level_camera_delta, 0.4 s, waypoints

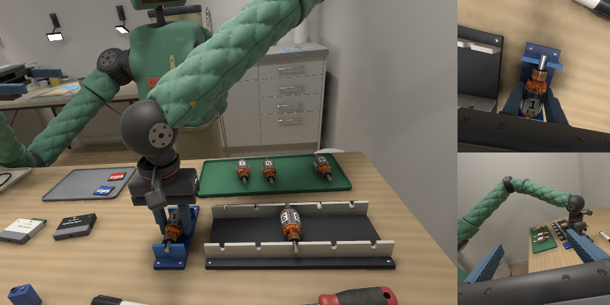R -450 89 603, 99 7 -9, -9 7 -99, 110. L -137 350 370, 0 100 1, -100 0 7, 34. Camera 1184, -5 47 88, 100 10 0

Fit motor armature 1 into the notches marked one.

R500499501500500500500 L533452498500500500466
